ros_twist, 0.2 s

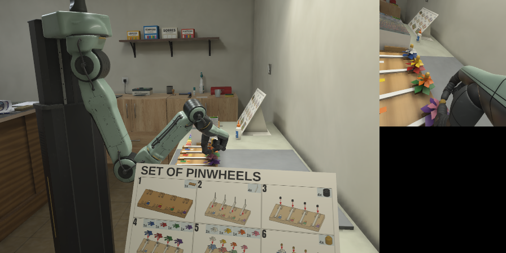R 332 388 97, -19 11 -98, 22 97 7, 1, tips 23 41 128, 25 68 130, 8 54 75, -14 51 67. Base. Camera 1105 -573 498, -67 71 -22, 73 68 -2

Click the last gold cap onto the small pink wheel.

twist: {linear: {x: 0.000, y: -0.001, z: -0.013}, angular: {x: 0.00, y: 0.00, z: 0.00}}
gripper: {position: 0.000}
thumb: {thumb_x: 0.000, thumb_y: 0.000, thumb_z: 0.000}
index: {index_x: 0.000, index_y: 0.000, index_z: 0.000}
middle: {middle_x: 0.000, middle_y: 0.000, middle_z: 0.000}
ring: {ring_x: 0.000, ring_y: 0.000, ring_z: 0.000}
cmd_vel: {linear: {x: 0.000, y: 0.000}, angular: {z: 0.00}}
